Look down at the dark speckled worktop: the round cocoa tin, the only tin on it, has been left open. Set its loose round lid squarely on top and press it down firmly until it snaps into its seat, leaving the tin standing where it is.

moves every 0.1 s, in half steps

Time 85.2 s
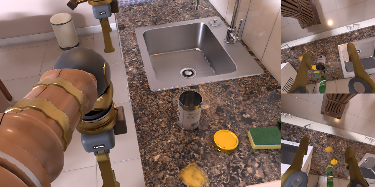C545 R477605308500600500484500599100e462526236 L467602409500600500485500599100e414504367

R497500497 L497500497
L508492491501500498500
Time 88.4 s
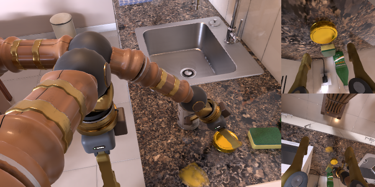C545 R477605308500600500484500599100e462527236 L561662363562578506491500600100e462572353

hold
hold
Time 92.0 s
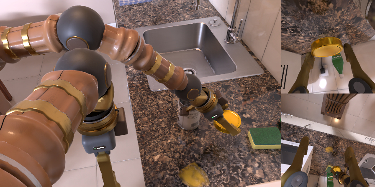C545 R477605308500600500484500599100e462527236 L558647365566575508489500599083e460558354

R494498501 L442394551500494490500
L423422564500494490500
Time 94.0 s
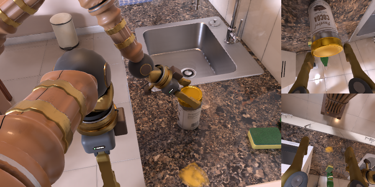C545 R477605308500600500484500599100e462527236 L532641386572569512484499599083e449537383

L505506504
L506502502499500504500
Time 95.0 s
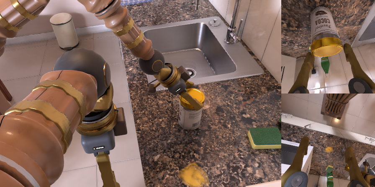C545 R477605308500600500484500599100e462527236 L535645386562578510485499599083e451539377

hold
hold
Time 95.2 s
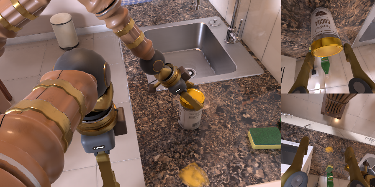C545 R477605308500600500484500599100e462527236 L535645386561578510485499599083e451539377

hold
L496508502
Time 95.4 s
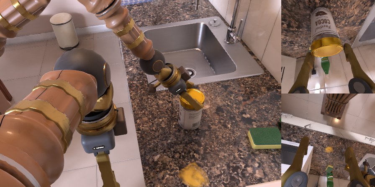C545 R477605308500600500484500599100e462527236 L535645386561578510485499599083e451539377

L496518502
L497522503
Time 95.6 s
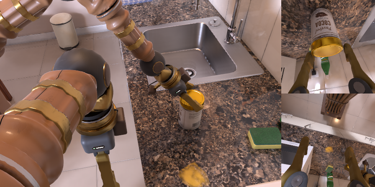C545 R477605308500600500484500599100e462527236 L535646386562578510485499599083e452540377

L497520503
L497522503
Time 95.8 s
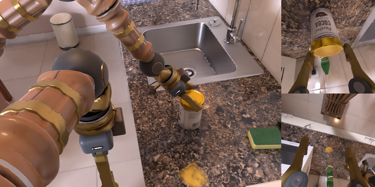C545 R476605308500600500484500599100e462527236 L535646386562578510485499599083e452541377

hold
L497512503
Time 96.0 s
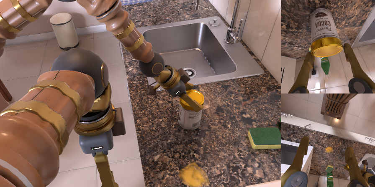C545 R476605308500600500484500599100e462527236 L535647386562578511485499599083e452541377

L495506503
L495498503
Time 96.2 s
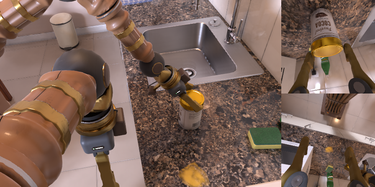C545 R477605308500600500484500599100e462527236 L534647386562578510485499599083e452541377

L495494503
L495492503
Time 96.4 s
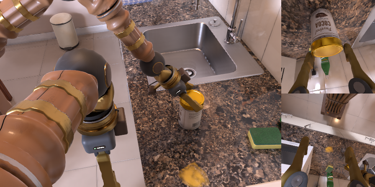C545 R477605308500600500484500599100e462527236 L535647386561578510485499599083e452540377

hold
hold
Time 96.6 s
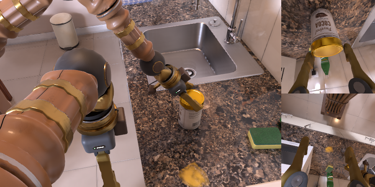C545 R477605308500600500484500599100e462527236 L534646386561578510485499599083e452540377

hold
hold
L493498499
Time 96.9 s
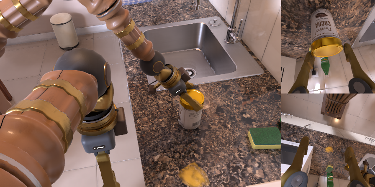C545 R477605308500600500484500599100e462527236 L535646386561578510485499599083e452540377

L488502498500498500517
hold
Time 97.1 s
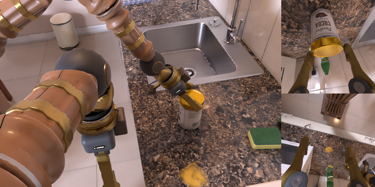C545 R477605308500600500484500599100e462527236 L534646386561578510485499599083e452540377

hold
L493500502500500500500
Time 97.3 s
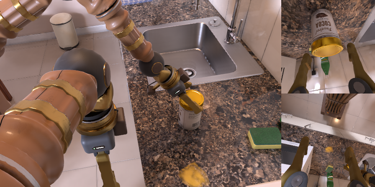C545 R477605308500600500484500599100e462527236 L534646386561578511484499599100e452540377

L493498502
L480482499
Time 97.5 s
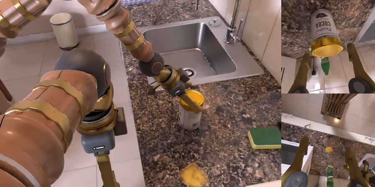C545 R477605308500600500484500599100e462527236 L534646386561578510484499599100e452540377

L467462497
L451442494
